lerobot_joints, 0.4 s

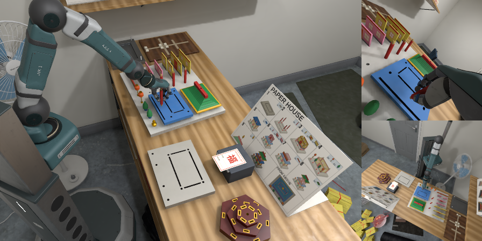R joints 37 21 124 -3 0, 473 -288 119, 1 0 -100, 80 -60 0, 6, tips 15 36 124, 24 56 125, 6 58 125. Torso joints 611. Base. Camera -347 -732 928, 64 27 -72, 40 -92 1
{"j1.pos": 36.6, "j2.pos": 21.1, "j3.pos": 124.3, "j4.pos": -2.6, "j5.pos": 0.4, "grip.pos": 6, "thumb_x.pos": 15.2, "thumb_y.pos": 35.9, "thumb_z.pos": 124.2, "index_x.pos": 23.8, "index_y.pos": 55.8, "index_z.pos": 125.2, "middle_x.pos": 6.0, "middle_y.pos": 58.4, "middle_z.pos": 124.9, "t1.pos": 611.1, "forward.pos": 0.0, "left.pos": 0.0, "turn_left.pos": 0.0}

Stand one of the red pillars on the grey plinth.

{"j1.pos": 48.8, "j2.pos": 22.3, "j3.pos": 124.4, "j4.pos": -3.7, "j5.pos": -0.1, "grip.pos": 0, "thumb_x.pos": 15.0, "thumb_y.pos": 39.0, "thumb_z.pos": 123.4, "index_x.pos": 23.3, "index_y.pos": 54.2, "index_z.pos": 125.1, "middle_x.pos": 6.0, "middle_y.pos": 57.1, "middle_z.pos": 124.7, "t1.pos": 611.1, "forward.pos": 0.3, "left.pos": 0.0, "turn_left.pos": 0.0}
